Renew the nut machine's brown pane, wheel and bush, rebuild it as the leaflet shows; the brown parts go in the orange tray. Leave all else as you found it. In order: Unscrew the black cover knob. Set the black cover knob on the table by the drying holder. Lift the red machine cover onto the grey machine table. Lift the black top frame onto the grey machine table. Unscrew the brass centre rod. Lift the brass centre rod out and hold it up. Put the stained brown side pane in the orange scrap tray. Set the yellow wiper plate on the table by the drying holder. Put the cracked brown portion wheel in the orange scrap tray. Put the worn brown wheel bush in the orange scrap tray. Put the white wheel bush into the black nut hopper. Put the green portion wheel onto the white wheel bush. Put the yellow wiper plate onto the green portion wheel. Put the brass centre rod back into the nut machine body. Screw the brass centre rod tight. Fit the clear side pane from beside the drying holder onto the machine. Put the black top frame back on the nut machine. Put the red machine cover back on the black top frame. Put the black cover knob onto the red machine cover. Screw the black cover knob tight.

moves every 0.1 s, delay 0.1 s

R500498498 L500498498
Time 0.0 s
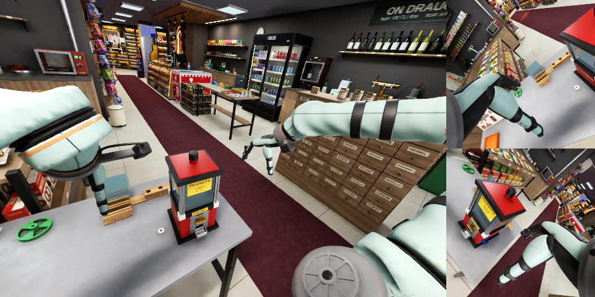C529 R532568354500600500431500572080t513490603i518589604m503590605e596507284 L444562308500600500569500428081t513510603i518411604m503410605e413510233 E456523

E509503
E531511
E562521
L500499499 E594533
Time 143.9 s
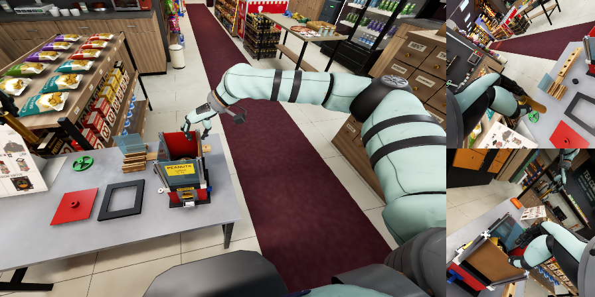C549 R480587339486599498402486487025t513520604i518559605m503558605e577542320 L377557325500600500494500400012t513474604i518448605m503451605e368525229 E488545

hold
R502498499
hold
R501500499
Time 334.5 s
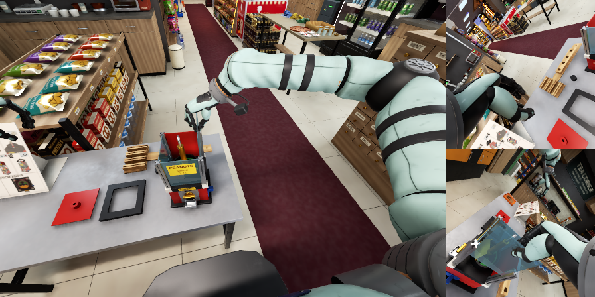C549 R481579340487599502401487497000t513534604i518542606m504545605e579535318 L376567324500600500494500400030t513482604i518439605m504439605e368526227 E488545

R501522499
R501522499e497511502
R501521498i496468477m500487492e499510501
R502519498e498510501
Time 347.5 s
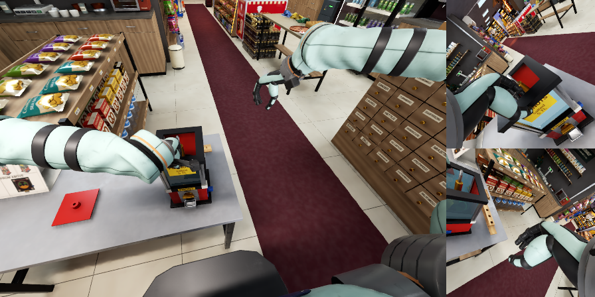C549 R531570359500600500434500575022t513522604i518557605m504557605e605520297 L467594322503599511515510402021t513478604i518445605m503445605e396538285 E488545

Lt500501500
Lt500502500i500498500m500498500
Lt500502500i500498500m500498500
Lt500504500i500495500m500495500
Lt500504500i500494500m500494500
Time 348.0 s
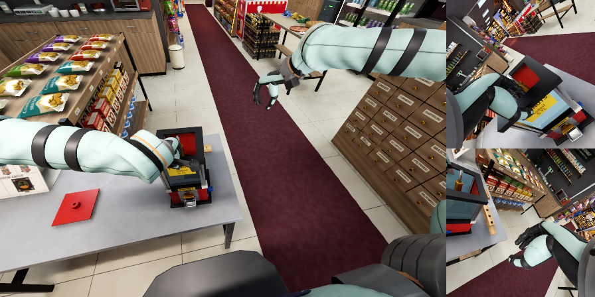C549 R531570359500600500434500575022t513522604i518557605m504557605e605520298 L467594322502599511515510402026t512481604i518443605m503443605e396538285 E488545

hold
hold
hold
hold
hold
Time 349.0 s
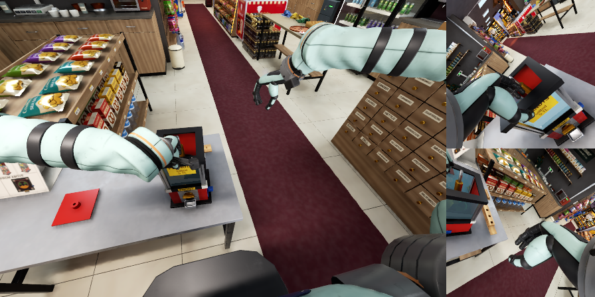C549 R531570359500600500434500575022t513522604i518557605m504557605e605520297 L467591322502599511515511402035t512485604i518437605m503437605e396537284 E488545

L491460500
L473476504499502500500
L454501508499505501500
L443514510499506501500
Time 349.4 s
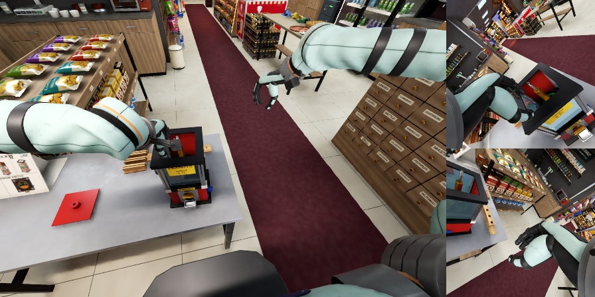C549 R531570359500600500434500575022t513522604i518557605m504557605e605520298 L459580323503599510512510401035t512485604i518437605m503437605e390530278 E488545

L440517510499506500500
L441517510499506500500
L442516510499506501500
L444517509499506501500
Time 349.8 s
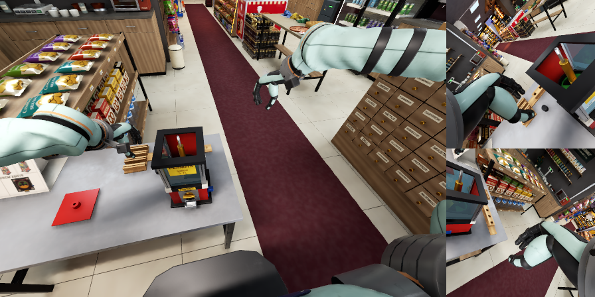C549 R531570359500600500434500575022t513522604i518557605m504557605e606520298 L433588328504600508502508400035t512485604i518437605m503437605e374538259 E488545

L444518508499506501500
L444521506499506501500
L445524502499506501500
L446527498499506501500
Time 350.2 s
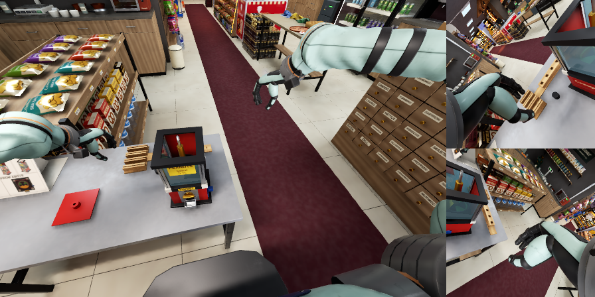C549 R531570359500600500434500575022t513522604i518557605m504557605e605520298 L408598332503600505493505400035t512485604i518437605m503437605e368540245 E488545

L448529494499506501500
L451531490499506501500
L453533487499506501500
L455535484499506502500
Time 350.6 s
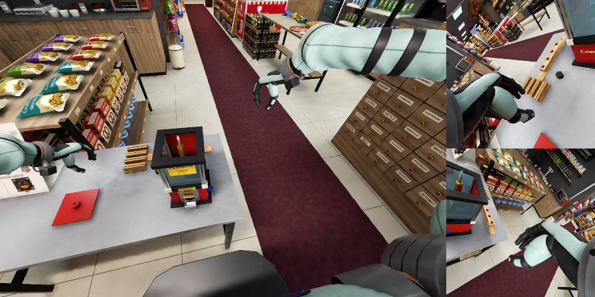C549 R531570359500600500434500575022t513522604i518557605m504557605e606520298 L385612329503600503484503401035t512485604i518437605m503437605e366543238 E488545

L457537482500506502500
L458538481499506501500
L458538480499506501500
R501499499 L462537482500506502500
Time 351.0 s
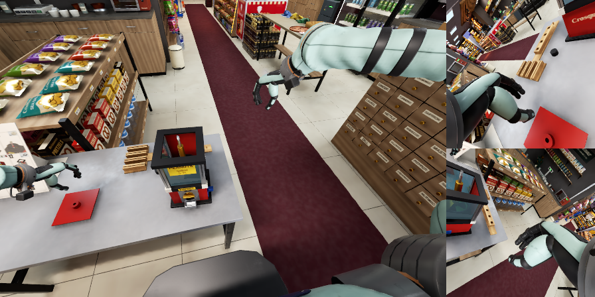C549 R531570359500600500434500575022t513522604i518557605m504557605e606520298 L366629322503600501475501403035t512485604i518437605m503437605e365551234 E488545

L468536484499505502500
L480532489499503501500
L492524495
L499513499
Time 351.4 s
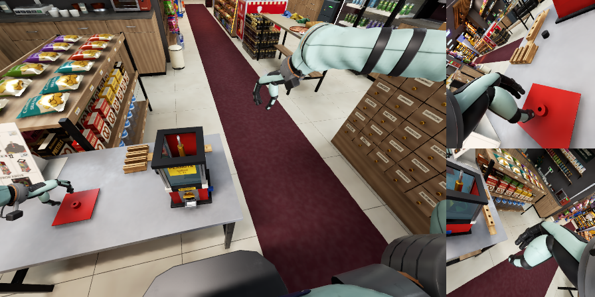C549 R531570359500600500434500575022t513522604i518557605m504557605e606520298 L354644316502600500469501405035t512485604i518437605m503437605e367566234 E488545

L501504499
hold
hold
hold
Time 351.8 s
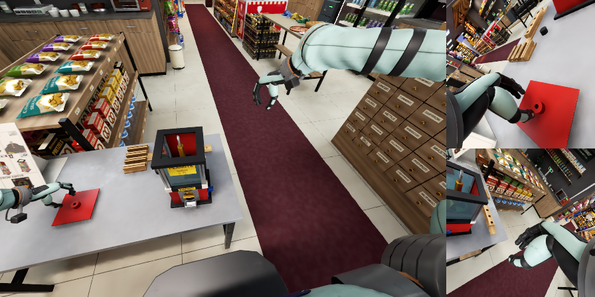C549 R531570359500600500434500575022t513522604i518557605m504557605e606520298 L353647316501600500469500405035t512485604i518437605m503437605e368569235 E488545

hold
hold
L501497501
L502497501
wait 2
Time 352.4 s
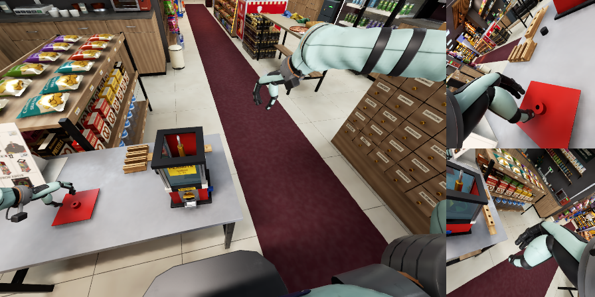C549 R531570359500600500434500575022t513522604i518557605m504557605e606520298 L353647316501600500469500405035t512485604i518437605m503437605e368569235 E488545

L501507499500501501500t500502500i500498500m500499500
L502516499t500504500i500496500m500496500
L502521499
L501522499
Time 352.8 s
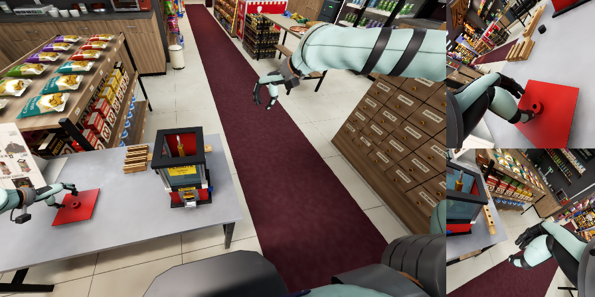C549 R531570359500600500434500575022t513522604i518557605m504557605e606520298 L354651316500600500468500405039t512486604i518435605m503435606e369572237 E488545

L501518499
L501512499e505508506
L501505499e502502504
hold
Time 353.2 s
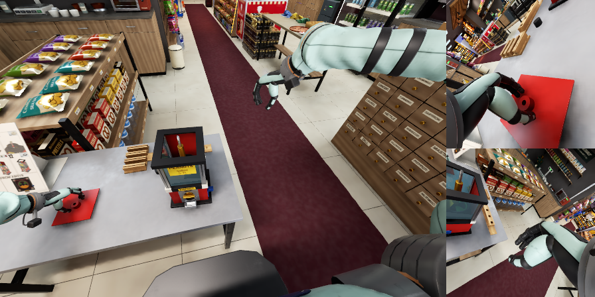C549 R531570359500600500434500575022t513522604i518557605m504557605e606520298 L354659316501600500468500405043t512488604i518433605m503433606e372578239 E488545

hold
hold
Lt501494500i500505500m500505500
hold
Li500505500m500505500
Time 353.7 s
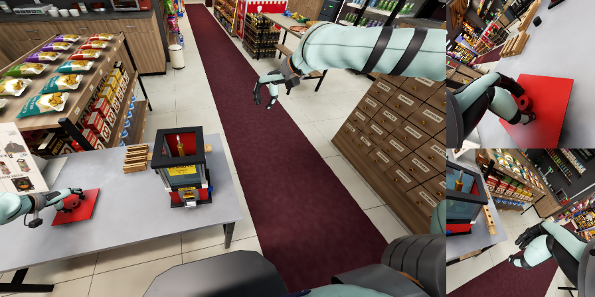C549 R531570359500600500434500575022t513522604i518557605m504557605e606520298 L354659316500600500468500405041t512487604i518434605m503434605e372577239 E488545

Lt500496500i500505500m500505500
Lt500497500i500505500m500505500
Lt500497500i500505500m500505500
Lt500496500i500505500m500505500
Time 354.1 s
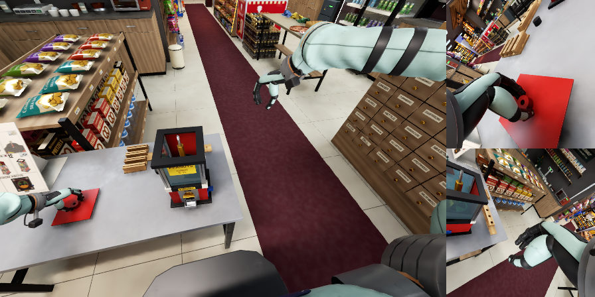C549 R531570359500600500434500575022t513522604i518557605m504557605e606520298 L354659316500600500468500405028t513482604i518441605m503441605e372577239 E488545

Lt500501500i500505500m500506500
Li500505500m500506500
Lt500499500i500501500m500501500
Lt500489498i500504498m501501498
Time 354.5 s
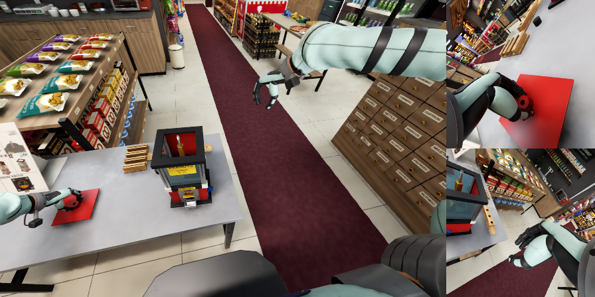C549 R531570359500600500434500575022t513522604i518557605m504557605e606520298 L354659316500600500468500405023t513482605i518446606m503446606e372577239 E488545

Lt501481496i500508497m501503498
Lt502477493i499512496m500506497
Lt502480494
L501496500t502480494i499513496m500508497
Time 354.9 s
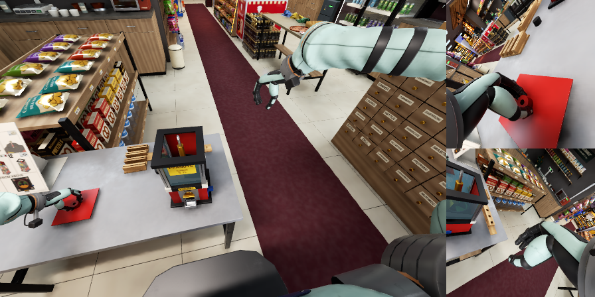C549 R531570359500600500434500575022t513522604i518557605m504557605e606520298 L354659316500600500468500405020t513478604i518447605m504446605e372577239 E488545

L501491500501500501500
L500483500
L500476499
L504468500
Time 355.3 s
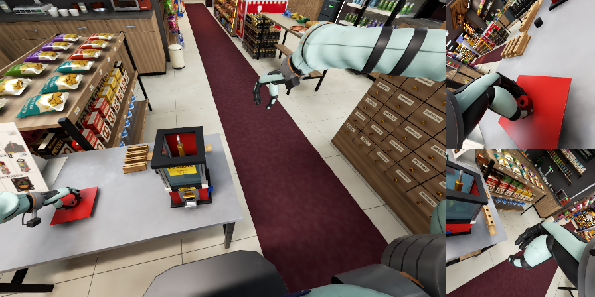C549 R531570359500600500434501575022t513522604i518557605m504557605e606520297 L354656316499600501468500405019t513478604i518447605m503446605e371575238 E488545

L509462501
L519459503
L533457506
L542456507500501500500e495462500
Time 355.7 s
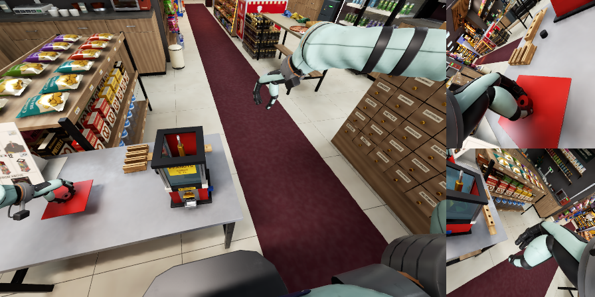C549 R531569359500600500434501575022t513522604i518557605m504557605e606520298 L358641317499600501468500405019t513478604i518447605m503446605e367563234 E488545

L546456508e498463503
L548456508500501499500
L548455508
L548456508499502499500
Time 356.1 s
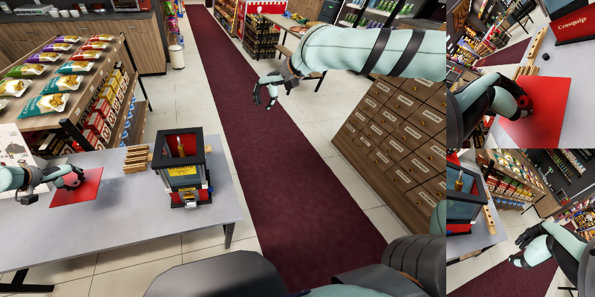C549 R531570359500600500434500575022t513522604i518557605m504557605e606520298 L377624321499600501468501405019t513478604i518447605m503446605e365547234 E488545

L548456509
L548455509
L547455509500501500500
L548457509500502500500
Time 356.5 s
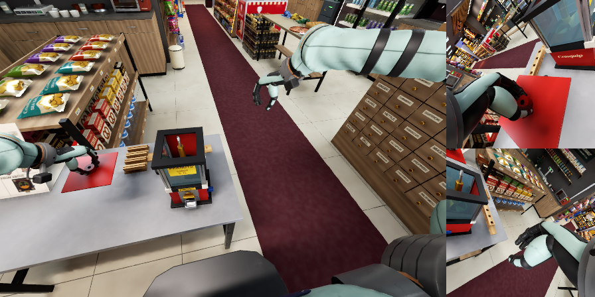C549 R531570359500600500434501575022t513522604i518557605m504557605e606520298 L398605325499600500466500406019t513478604i518447605m503446605e366540237 E488545

L550460509
L552463509
L554466509500501499500
L555470509
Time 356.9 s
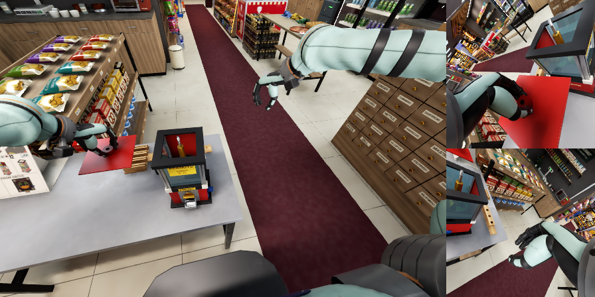C549 R531570359500600500434501575022t513522604i518557605m504557605e605520298 L419588329499600500465500406019t513478604i518447605m503446605e369536247 E488545

Re499501501 L556474510501502500500e522490541
L558477510e526488541
L559479510
L555484509500501499500
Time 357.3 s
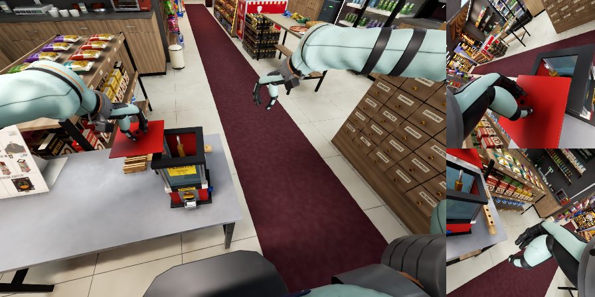C549 R531570359500600500434501575022t513522604i518557605m504557605e605520297 L444577334499600501463500407019t513478604i518447605m503446605e379531265 E488545

L548491508
L533502505
L515514501
L503515499
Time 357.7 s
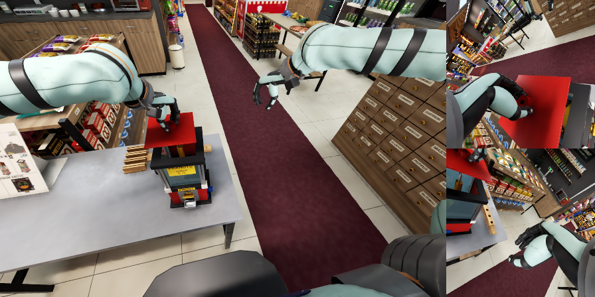C549 R531570359500600500434500575022t513522604i518557605m504557605e605520297 L465574338499600500462500408019t513478604i518447605m503446605e391529278 E488545

L499507498
hold
L499498498
hold
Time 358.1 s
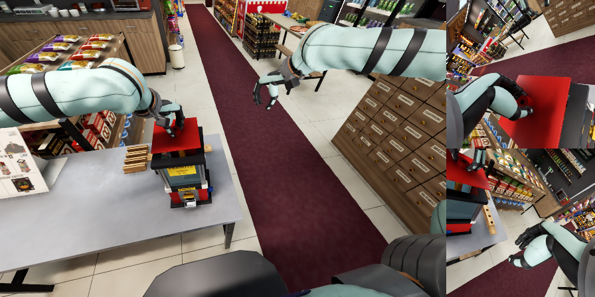C549 R531570359500600500434500575022t513522604i518557605m504557605e606520297 L466578338500600500462500408019t513478604i518447605m503446605e392532280 E488545

Lt500480494
hold
hold
hold
